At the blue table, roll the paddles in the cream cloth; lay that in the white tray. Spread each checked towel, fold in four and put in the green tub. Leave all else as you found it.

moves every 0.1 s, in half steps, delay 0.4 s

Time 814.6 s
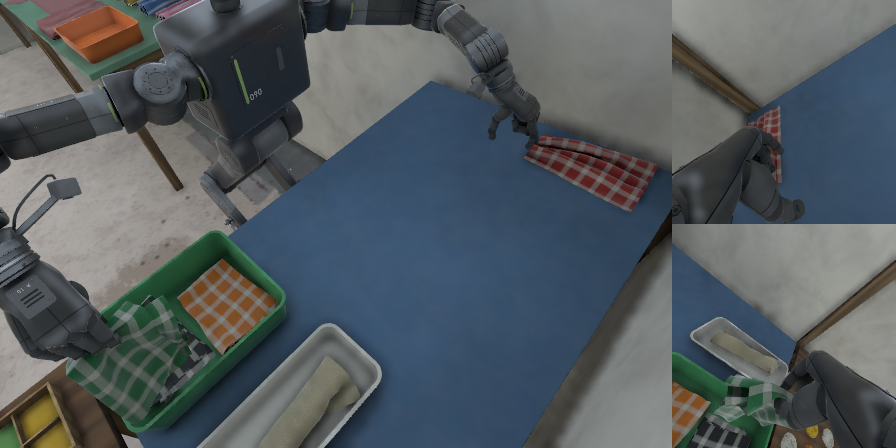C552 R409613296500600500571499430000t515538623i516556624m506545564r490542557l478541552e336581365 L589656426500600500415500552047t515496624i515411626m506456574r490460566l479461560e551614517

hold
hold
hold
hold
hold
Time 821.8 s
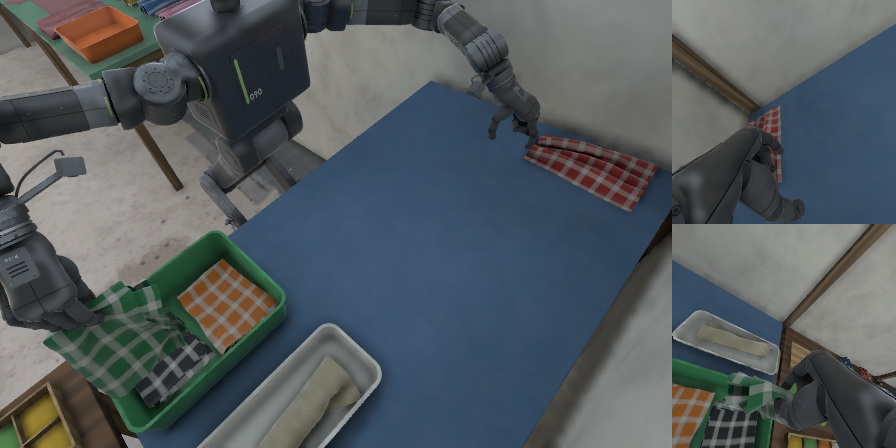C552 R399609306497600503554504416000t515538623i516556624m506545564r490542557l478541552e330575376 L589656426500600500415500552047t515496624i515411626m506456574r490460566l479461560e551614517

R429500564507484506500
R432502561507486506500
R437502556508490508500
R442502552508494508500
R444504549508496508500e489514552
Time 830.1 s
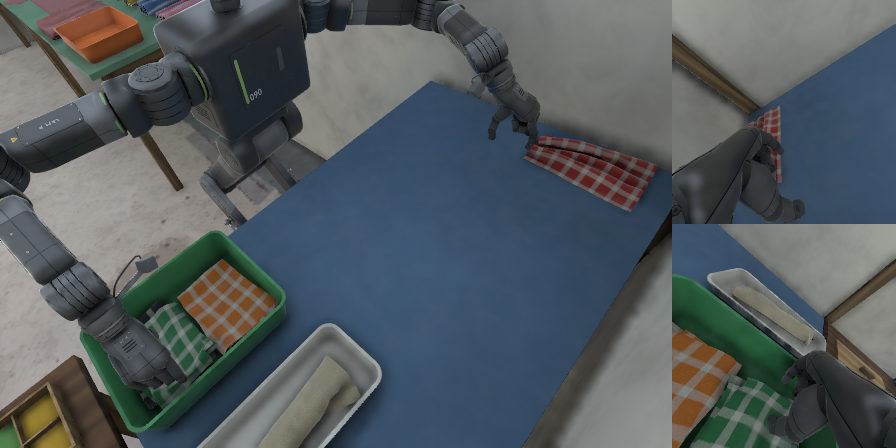C552 R404664301499600501571501430031t515515625i515578625m506544574r490540566l478539559e332595369 L588656426500600500415500552047t515496624i515411626m506456574r490460566l479461560e551614517

R521458515500494500500
R519466514500494500500
R514476512500494500500
R507486506
hold
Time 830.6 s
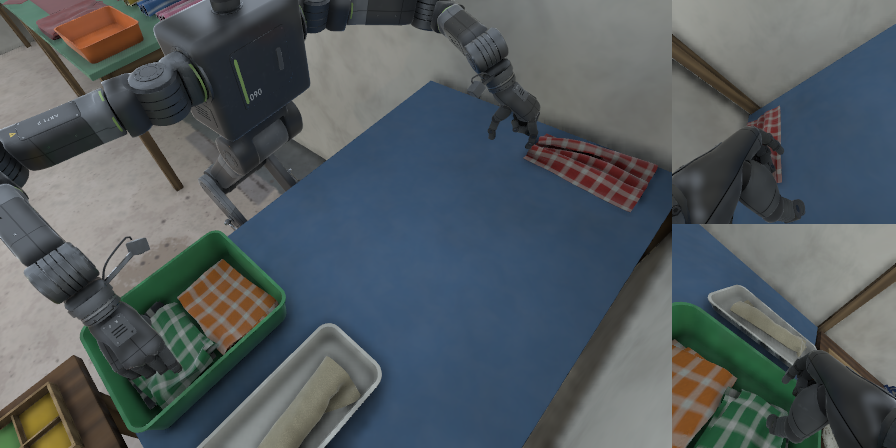C552 R407653303500600500573500432031t515515625i515578625m506544574r490540566l478539559e331594370 L588656426500600500415500552047t515496624i515411626m506456574r490460566l479461560e551614517

hold
hold
hold
R499510507501500502500
R495526513503500503500
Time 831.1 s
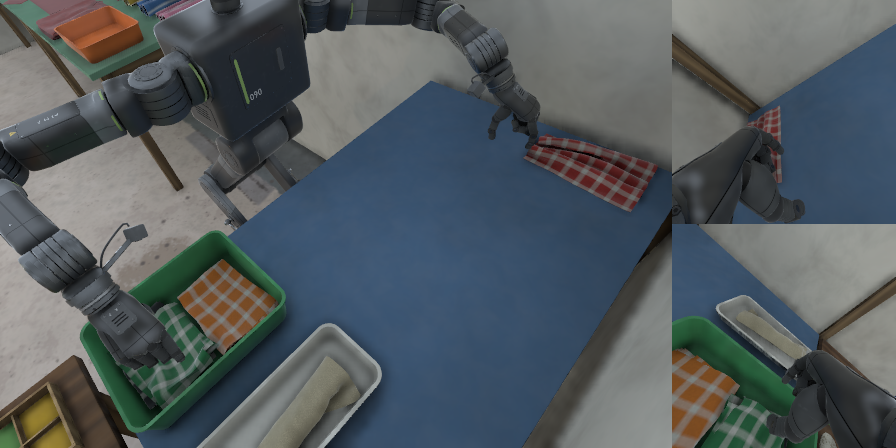C552 R410649305500600500575500434031t515515625i515578625m506544574r490540566l478539559e331594369 L588656426500600500415500552047t515496624i515411626m506456574r490460566l479461560e551614517

R487548521504500505500
R484562524504500505500e493502509
R482566525
R486564523503500503500
R490554517
R494548511
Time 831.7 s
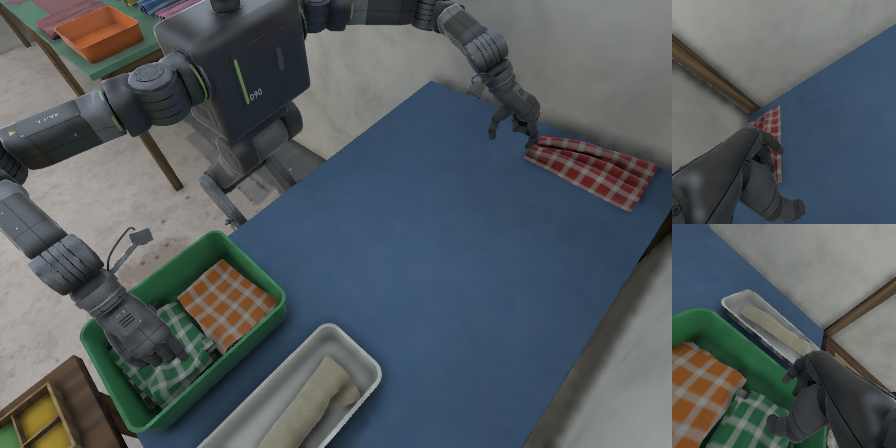C552 R408657308498600502575503434031t515515625i515578625m506544574r490540566l478539559e330594370 L589656426500600500415500552047t515496624i515411626m506456574r490460566l479461560e551614517

R496538506
R497532503
R499526503
R501520502
R501514502
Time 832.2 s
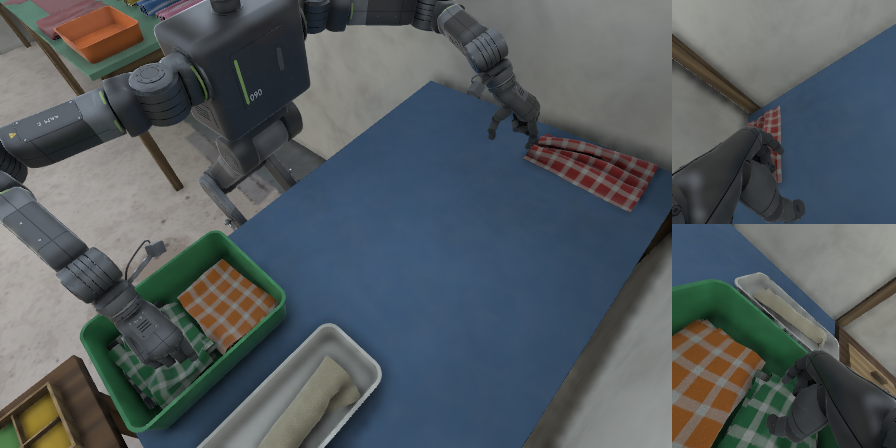C552 R405671312496600503575505434031t515515625i515578625m506544574r490540566l478539559e330594370 L589656426500600500415500552047t515496624i515411626m506456574r490460566l479461560e551614517

R502508499
hold
hold
R501498502
hold
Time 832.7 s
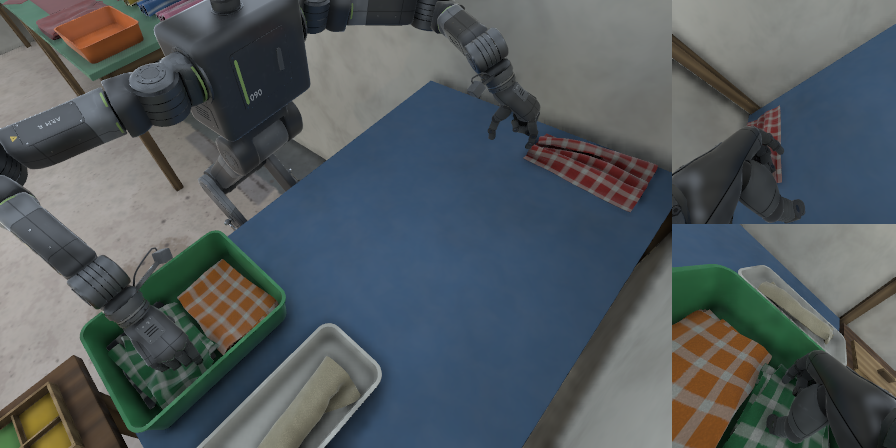C552 R405676312496600503575505434031t515515625i515578625m506544574r490540566l478539559e332594369 L589656426500600500415500552047t515496624i515411626m506456574r490460566l479461560e551614517

hold
R501486502
R501472502
R502458499
R502450499e489504515
R507446501497500499500
R512442504
R519442505497500497500
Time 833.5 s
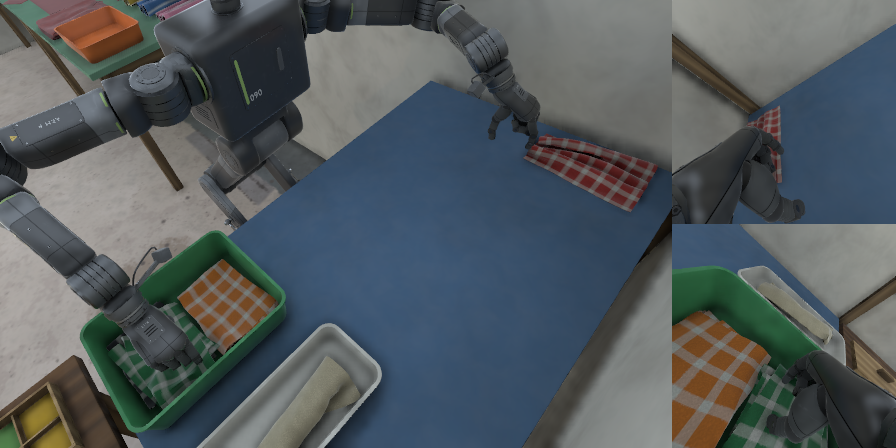C552 R405673312496600503575505434031t515515625i515578625m506544574r490540566l478539559e331593370 L588656426500600500415500552047t515496624i515411626m506456574r490460566l479461560e551614517

R524442505496500495500
R524452505496500495500
R517466504498500496500
R510482502499500498500
hold
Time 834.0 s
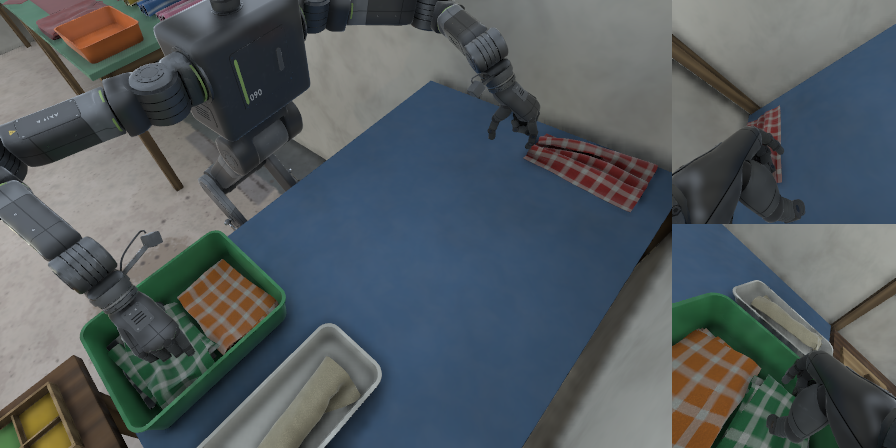C552 R408660312498600501575502434031t515515625i515578625m506544574r490540566l478539559e329594373 L588656426500600500415500552047t515496624i515411626m506456574r490460566l479461560e551614517

hold
R501498502
hold
R508496503t500495500i500506500 L504500500t500506500i500494500
R519494505t500489500i500511500 L508500499500502500500t500512500i500488500
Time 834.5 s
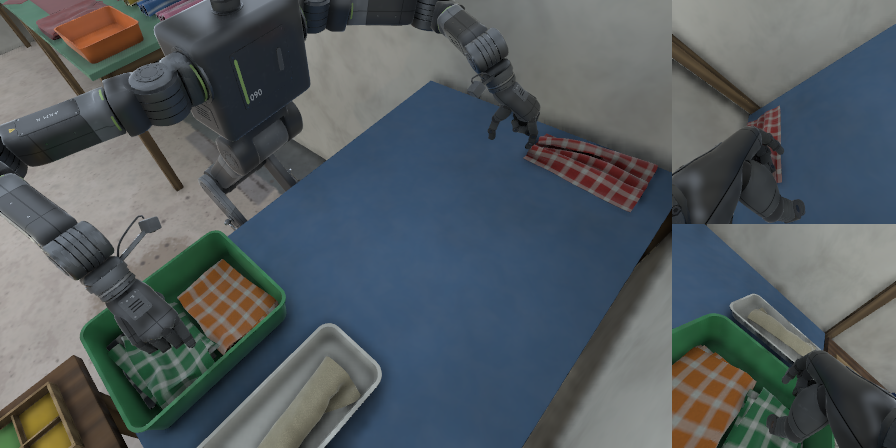C552 R410654313500600500575500434031t515515625i515578625m506544574r490540566l478539559e329594373 L588656426500600500415500552047t515496624i515411626m506456574r490460566l479461560e551614517

R541490511t500485500i500515500 L516502498501504497500t500513499i500487499
R565484516t500483500i500516500 L526504496503506497500
R585482521t500485499i500513499 L536506494505508496500
R597480525i500508499 L540506492506510498500
R601482525t500496499i500504499 L542506491506510498500
R601486525 L540506492505510496500
R596490523 L537506491505508496500
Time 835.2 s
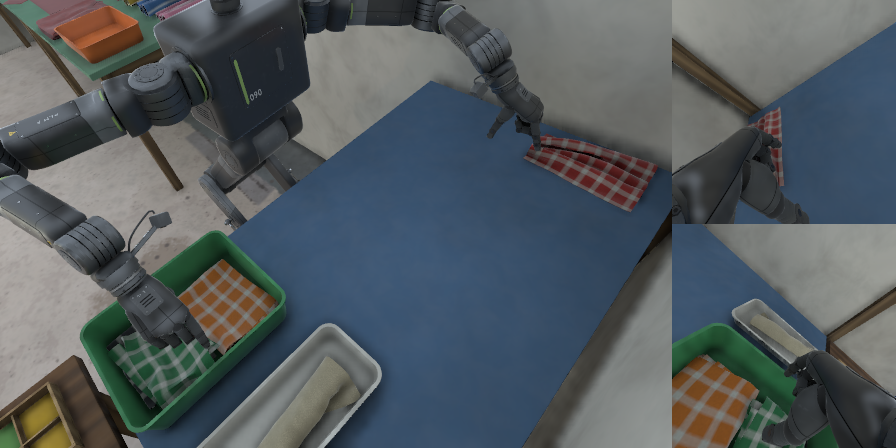C552 R419652315500600500575500434060t515496625i515598626m506544574r490540566l478539559e333594366 L592657426501600502416500555068t515509624i515397625m506456574r490460566l479461560e551614515

R592496525 L536506492505508496500
R589498522499502498500 L534506493503506497500
R588500520e581502449 L534508493503506497500
R591502521500504500500 L536508492503506497500
R590502519498504501500 L536508492503508497500
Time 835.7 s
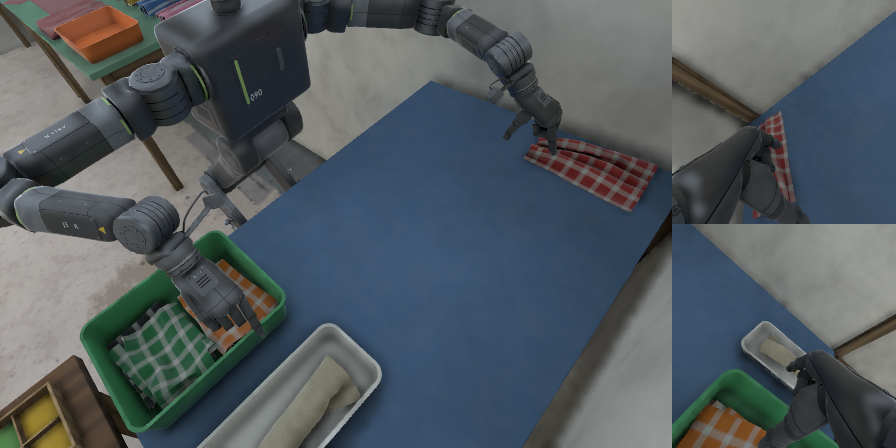C552 R443649320500600500575500434069t515490624i515604624m506544574r490540566l478539559e349597350 L602659423504600506421499561068t515510624i515398625m506456574r490460566l479461560e552614509

R591504521500504500500 L534510493502506495500
R588504520499504498500 L532508493502506495500
R587504522499504498500 L529508492503506497500
R580504521 L527508493
R580504521500504500500e592502486 L526508494501504497500
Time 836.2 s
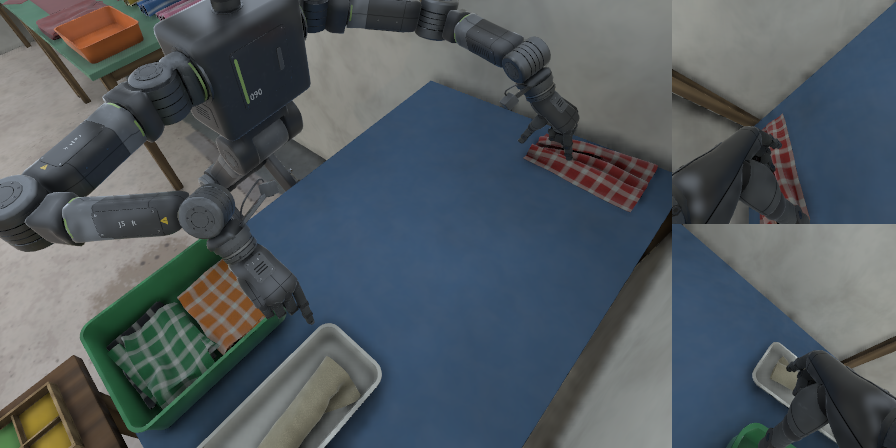C552 R465650325500600500573500432069t515490624i515604624m506544574r490540566l478539559e370598339 L611661421507599509425499566068t515510624i515398625m506456574r490460566l479461560e552615502

R578508522e587500490 L524508495501506497500
R579510524500504500500 L522508495501506497500
R580514525 L521510493501506497500
R582514525497504499500 L521510493501504497500
R582516525 L520510492501504497500
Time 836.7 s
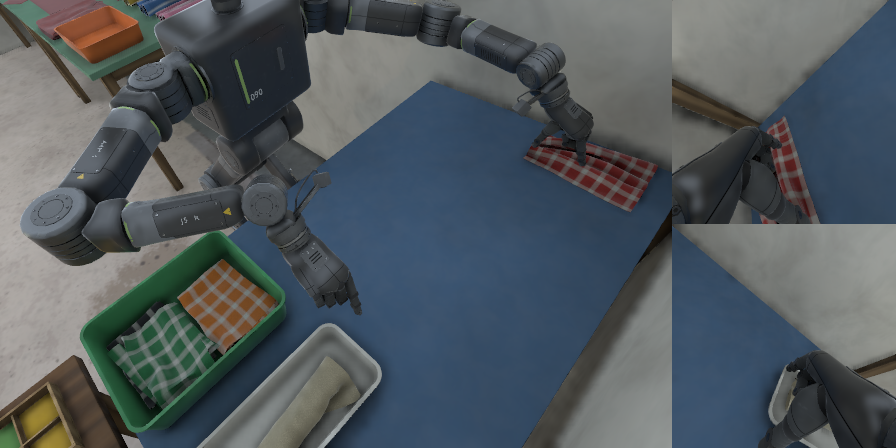C552 R486652329500600500571500430069t515490624i515604624m506544574r490540566l478539559e392599334 L618664419510599510427500569068t515510624i515398625m506456574r490460566l479461560e552615496

R577518524499504498500 L519510494501504497500
R572518522 L517510493501504497500
R565516521500502500500 L516508496501504497500
R555512518500502500500e560506519 L511506495
R543510515e548502517 L510504498499504498500
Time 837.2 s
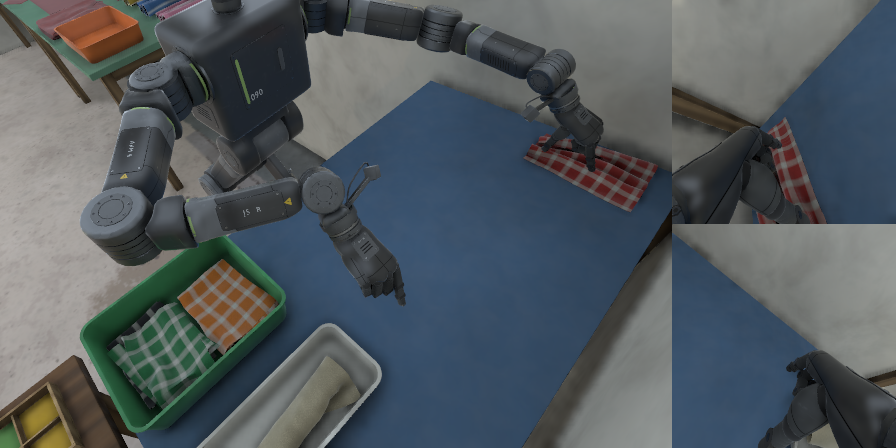C552 R507656335500600500569500428069t515490624i515604624m506544574r490540566l478539559e413602335 L624667417511599511431500572068t515510624i515398625m506456574r490460566l479461560e552616489

R528506510499502498500e533500512 L506504498
R515504505
hold
hold
hold
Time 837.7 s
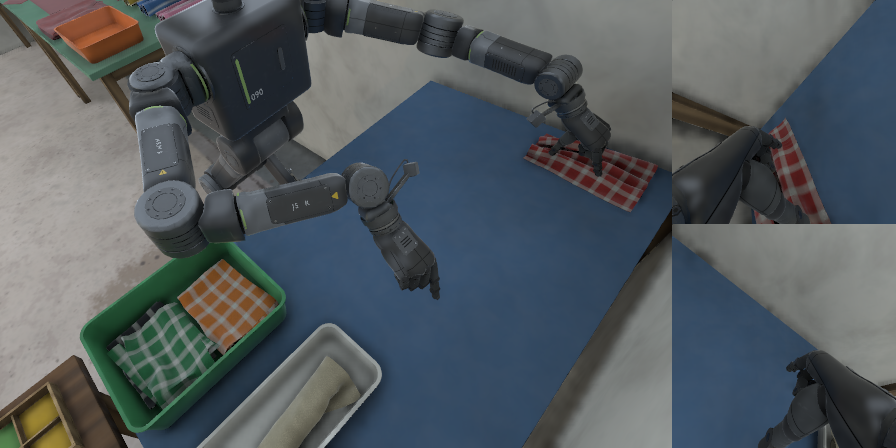C552 R521660339500600500568500427069t515490624i515604624m506544574r490540566l478539559e427604339 L628669416513599511433501574068t515510624i515398625m506456574r490460566l479461560e551616484

hold
hold
hold
R496498500
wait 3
L498504501
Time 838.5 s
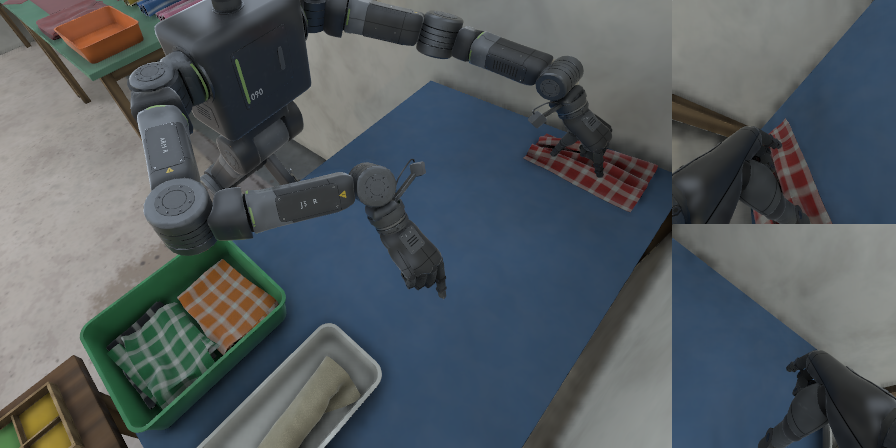C552 R522660339500600500568500426069t515490624i515604624m506544574r490540566l478539559e428604339 L628670416513599511433501574068t515510624i515398625m506456574r490460566l479461560e551616484

L498510501
L498522501503502501500
L499526503
L499530503
L500526504500502500500
L497522503
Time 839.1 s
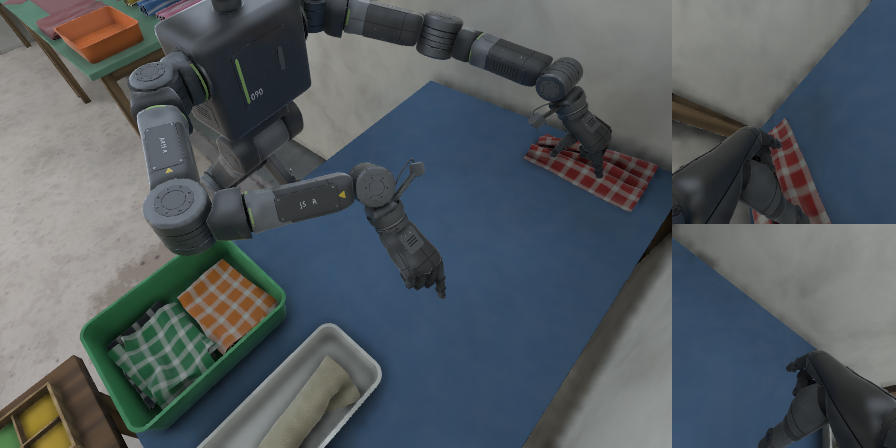C552 R522660339500600500568500426069t515490624i515604624m506544574r490540566l478539559e427604339 L628672416513599511433501574068t515510624i515398625m506456574r490460566l479461560e550617483

L496516502
L496512502
L497506499
hold
hold
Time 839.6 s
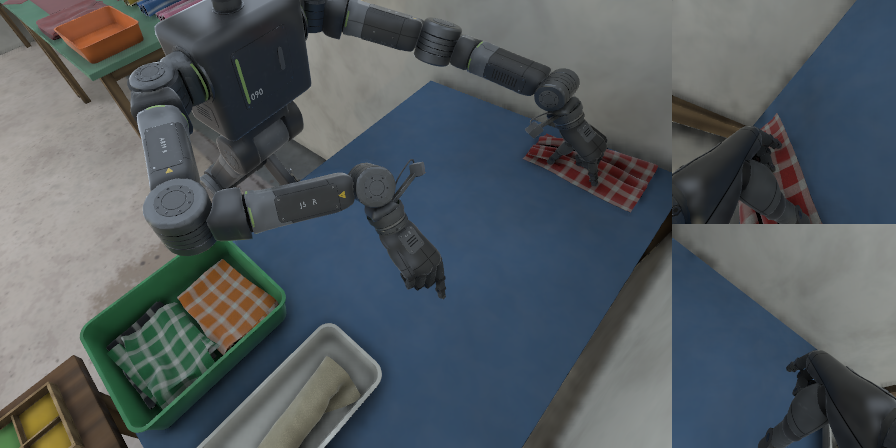C552 R522660339500600500568500426069t515490624i515604624m506544574r490540566l478539559e427604339 L628679416513598512435499576068t515510624i515398625m506456574r490460566l479461560e549619480

hold
Li501497499
hold
L493500499t501500500
L488500492i501496499
L481500486499498503500
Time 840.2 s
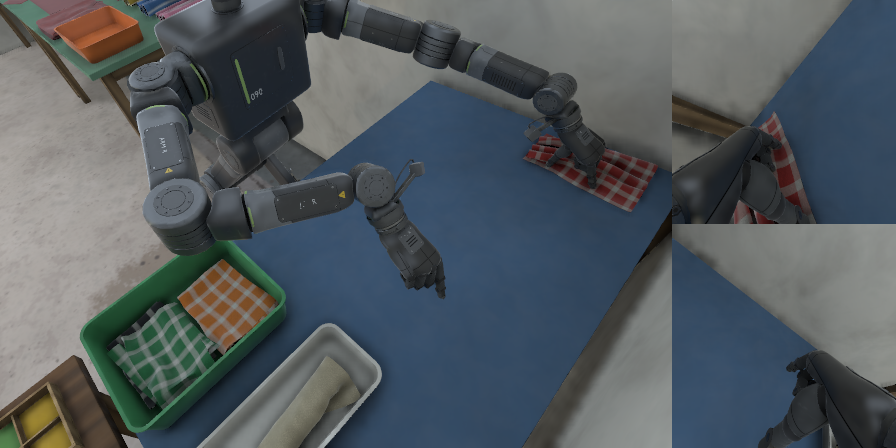C552 R522660339500600500568500426069t515490624i515604624m506544574r490540566l478539559e427604339 L628680416513598512435500576069t515511623i515398625m506456574r490460566l479461560e549619479

L476500478497498503500
L470500475
L469500472497500503500i501500500e500500500
L467500473497500503500i501501500e500498500
L464498470495498504500t502499500
L457498464495498504500
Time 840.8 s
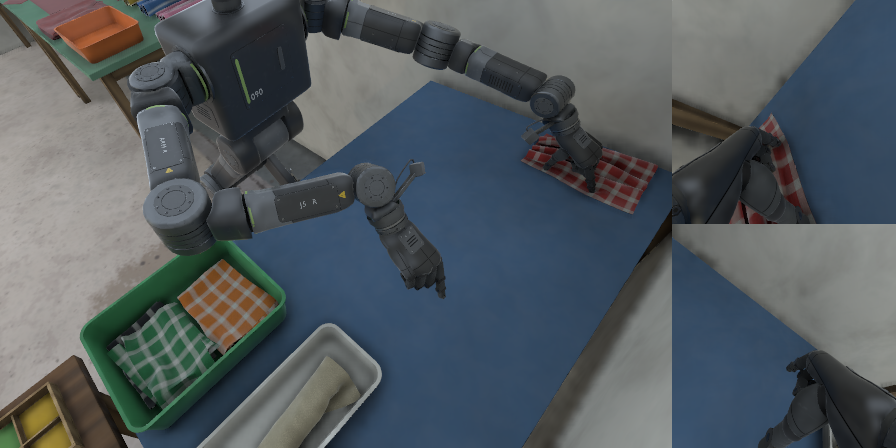C552 R522660339500600500568500426069t515490624i515604624m506544574r490540566l478539559e427604339 L625680412512599510434500575071t514511623i515394624m506456574r490460566l479461560e548620480

L453500459496498506500t502498500i500501501
L451500455496500506500
L449500454495500504500t502497501i500502501
L449500454495500504500t501497501
L450500458495500504500i500502501
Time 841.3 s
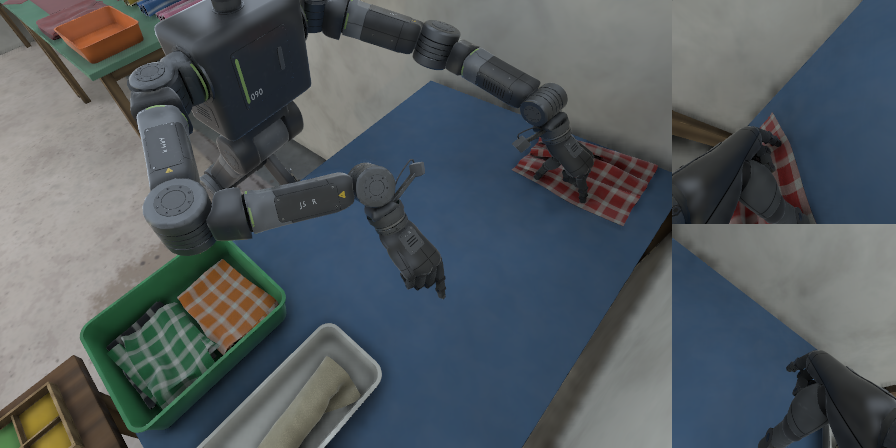C552 R522660339500600500568500426069t515490624i515604624m506544574r490540566l478539559e427604339 L616680404508599507433500574070t515510623i516394624m506456574r490460566l479461560e548621480

L454500463495498504500
L461500468495498504500t502498500
R498498501 L470500475i500501500
L480500482
hold
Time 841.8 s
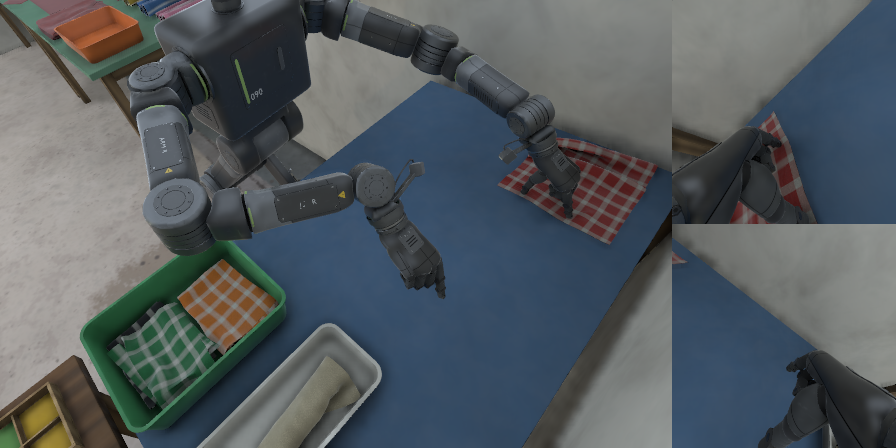C552 R522660339500600500568500426069t515490624i515604624m506544574r490540566l478539559e427604339 L604680394504600504433500574067t515508624i515396624m506456574r490460566l479461560e547622478

L495500498
Li501500500
hold
hold
Li500501500
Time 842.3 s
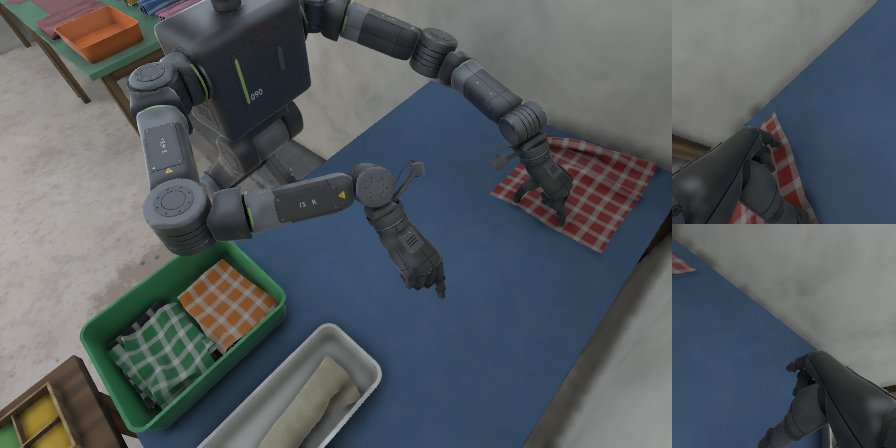C552 R522660339500600500568500426069t515490624i515604624m506544574r490540566l478539559e427604339 L600680389503600503432500574065t516507623i515397624m506456574r490460566l479461560e546623476

Li500503501
Li500504501
Li500505501
Li500506501
Li501505501
Li501505501
Li501505502
Li500506502
hold
L500502504501500502500t499501500i500506501
Lt499503501i501504501
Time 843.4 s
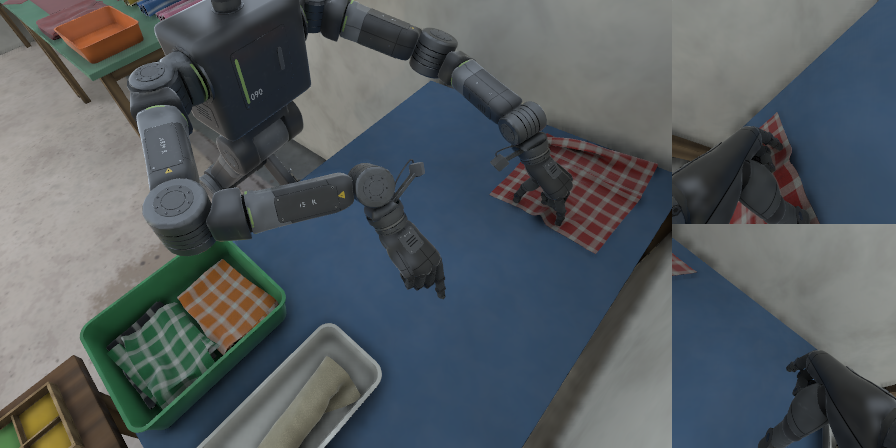C552 R522660339500600500568500426069t515490624i515604624m506544574r490540566l478539559e427604339 L600680389503600502432501574062t516507623i516403626m506456574r490460566l479461560e546623476

Lt499504500
hold
Li500502500
hold
Li500501500
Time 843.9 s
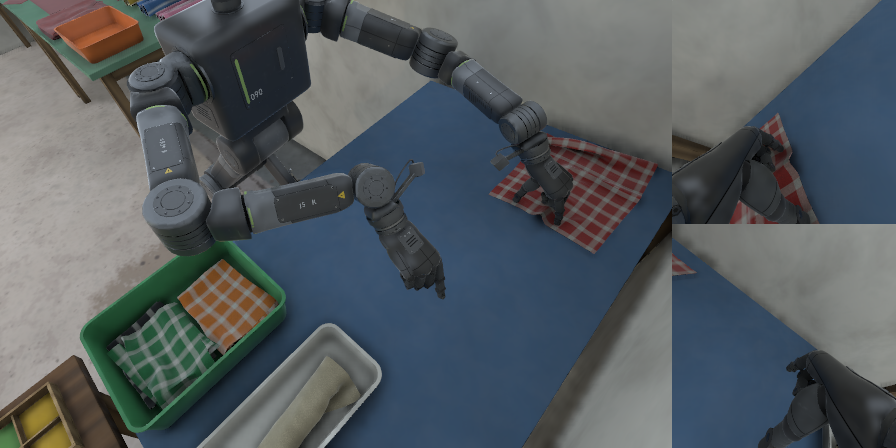C552 R522660339500600500568500426069t515490624i515604624m506544574r490540566l478539559e427604339 L600680389503600502432501574064t516510624i516405627m506456574r490460566l479461560e546623476

hold
hold
hold
hold
Li501501500
hold
hold
Li500501500
hold
Li500502501
Lt499500500i500503501
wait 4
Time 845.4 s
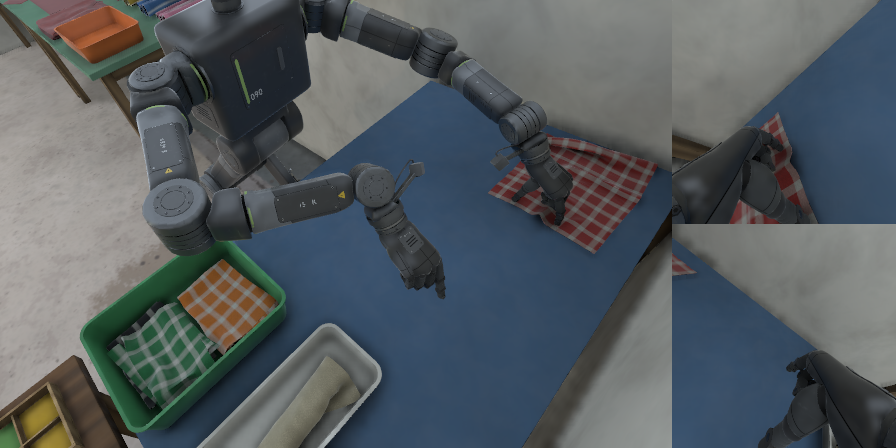C552 R522660339500600500568500426069t515490624i515604624m506544574r490540566l478539559e427604339 L600680389503600502432501574065t515511623i515405626m506456574r490460566l479461560e546623476

Li500502500
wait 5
Li501503501
hold
Li501504501
hold
R497498499 L496502500
R497498497 L490502496
R492498492502500499500 L479502487501500502500
R491498489503500497500 L472502479499500503500i500502500
R487498484503500497500 L462502470498500505500e495500483
R487500484503500497500 L458502466498502505500e493500479
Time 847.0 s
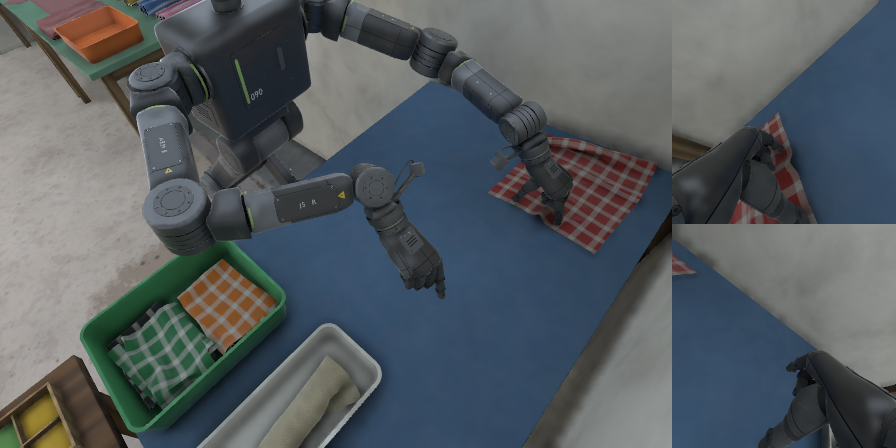C552 R522660339500600500568500426069t515490624i515604624m506544574r490540566l478539559e427604339 L600680389503600502432501574065t515511623i516406626m506456574r490460566l479461560e546623476

R485500480505500496500 L454502461498502505500t501500500e492502475
R487500479504500494500 L450502458496500506500i501501501e489506474
R485498478504500494500 L447502455496500506500e486506471
R485498478504500494500 L447502455496500506500i502502501e485506469
R485498478505500496500 L450502458496500506500i502502500
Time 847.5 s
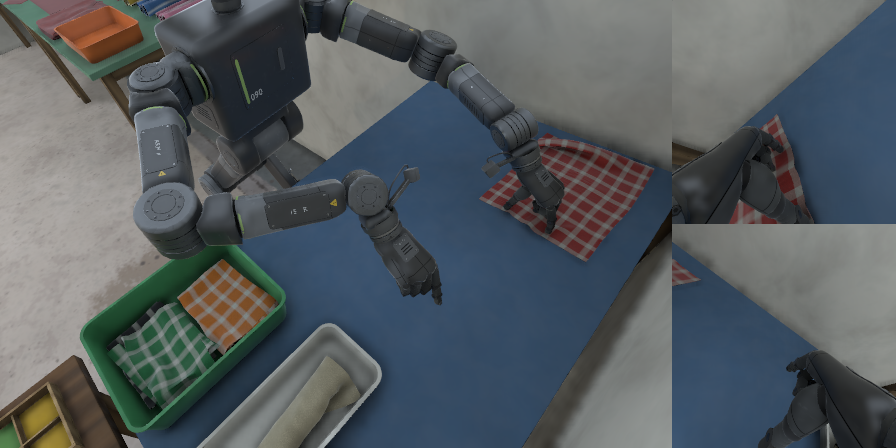C552 R519660335503600502568500426069t515490624i515604624m506544574r490540566l478539559e423605338 L591680382500600499433501574064t515511623i515407626m506456574r490460566l479461560e545624473

R487500479505500496500 L452504462496500506500i502501500
R489498483505500496500 L455502464498502505500i501500500
R489500483505500496500 L456502466498502505500
R489500483505500496500 L457502464496500506500
R489500483504500494500 L457502464496500506500
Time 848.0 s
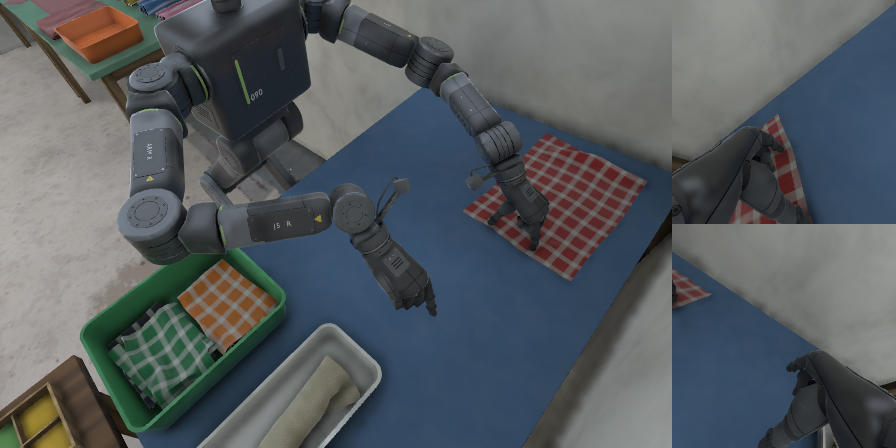C552 R516661330507600506568500426069t515490624i515604624m506544574r490540566l478539559e417606336 L579680371496600495432501573065t515511623i516406626m506456574r490460566l479461560e542625467

R489500483504500494500 L457502464496500506500
R489500485504500494500 L458502466496500506500i500501500
R489500485 L458502467496500506500
R489500485503500497500 L461502468496500506500
R492500486505500496500 L464502471
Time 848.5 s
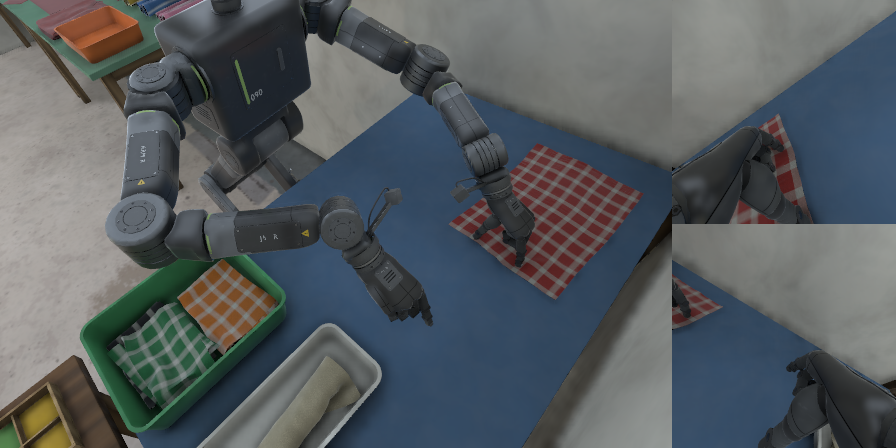C552 R514661325512599510568500426069t515490624i515604624m506544574r490540566l478539559e412607335 L568680361492599491432501574065t515511623i516405626m506456574r490460566l479461560e539626461

R492500486505500496500 L468502474498500505500e486496476
R493500488504500494500 L469502478498500505500t500499500e487496479
R494500490504500494500 L472502479498502505500
R494500492 L472502479497502503500
R497500493503500497500 L477502481497500503500i501502501
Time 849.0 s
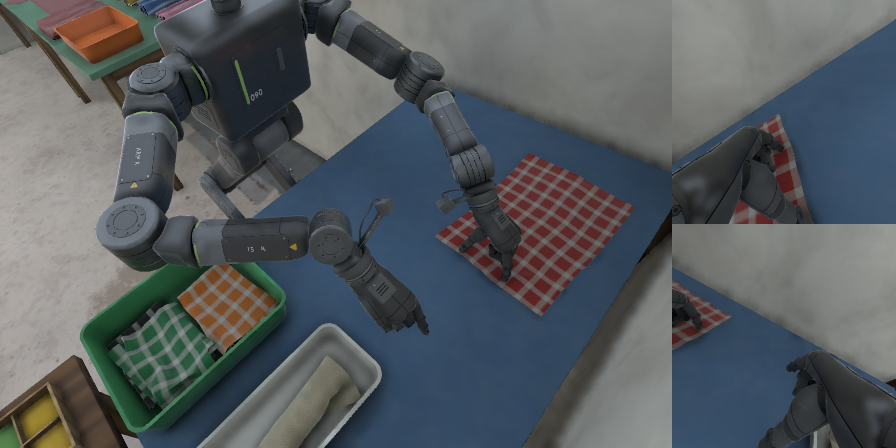C552 R512662322515598514568500426069t515490624i515604624m506544574r490540566l478539559e409608335 L560680354489599488432501573066t515511623i515405626m506456574r490460566l479461560e535627456

R498498494503500497500 L481502486
R498498496503500497500 L486502493499500503500
Li500502500
L496502502i500501500
Lt500501500
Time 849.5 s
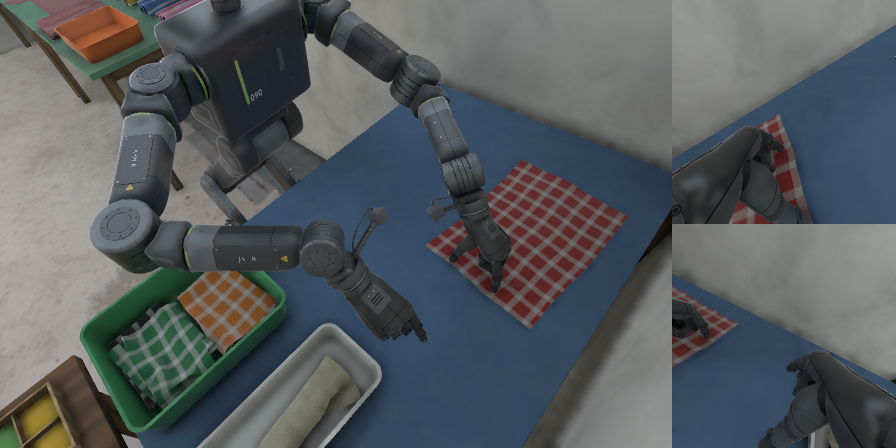C552 R511662319518597516568500426069t515490624i515604624m506544574r490540566l478539559e406608335 L554680348486598486432501574065t515510623i516405627m506456574r490460566l479461560e532627452

R499498503
hold
Li500501500
Lt500499500
R502498504
R502498506
hold
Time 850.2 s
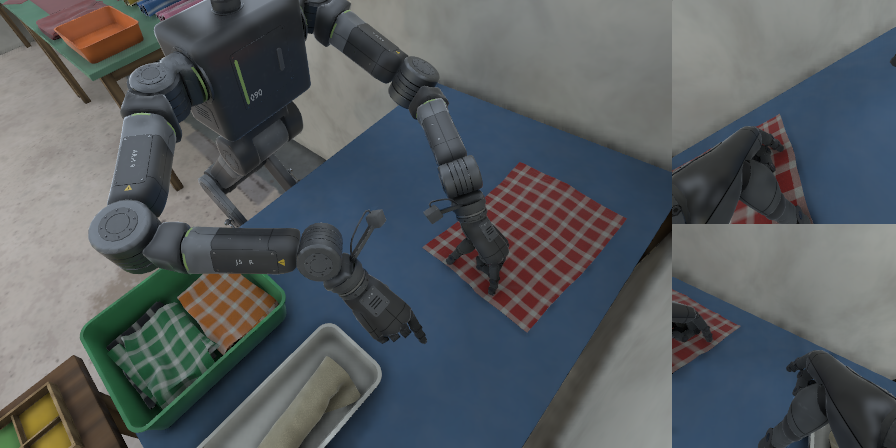C552 R510662318519597517568500426069t515490624i515604624m506544574r490540566l478539559e405609335 L553680348486598485432501574065t515511623i515405626m506456574r490460566l479461560e532627452

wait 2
Lt500499500i500502501
Lt500498500
Lt500498500
Lt500500501
Lt500501501i501500500
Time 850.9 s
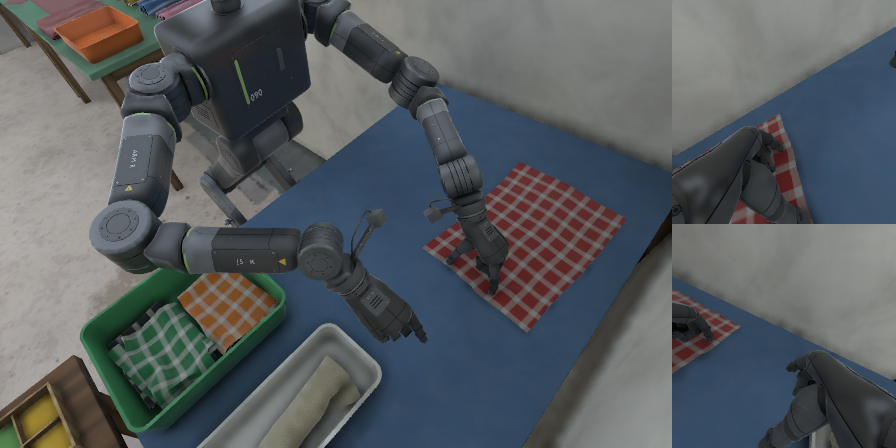C552 R511662319519597517568500426069t515490624i515604624m506544574r490540566l478539559e406609335 L553680348485598485432501574065t515510623i515405626m506456574r490460566l479461560e532627452

Lt500501500
Lt500501500i501499499
Li501498499
hold
Li500499500
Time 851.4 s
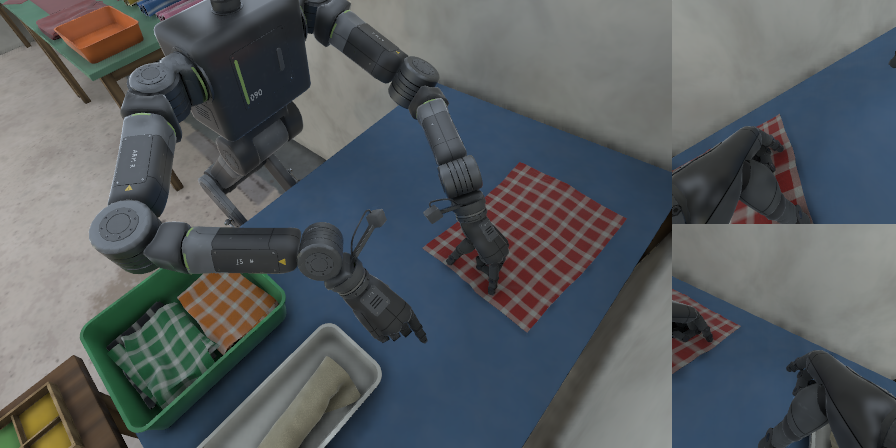C552 R511662319519597517568500426069t515490624i515604624m506544574r490540566l478539559e406609335 L553680348486598485432501574064t515510624i515405627m506456574r490460566l479461560e532627452

hold
Li500501501
hold
Li500502500
hold
Li499500500
